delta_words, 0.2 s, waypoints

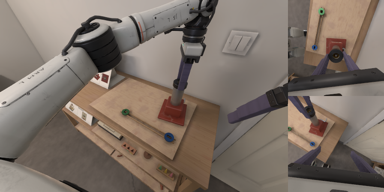R 292 219 157, 7 92 38, 98 0 -18, 128. L 157 260 388, 0 100 1, 18 -1 98, 58. Base. Head 21 41. Camera 460, 0 65 76, 100 0 0

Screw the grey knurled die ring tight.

L right 0 cw 26 close 10 B500500500 E500500
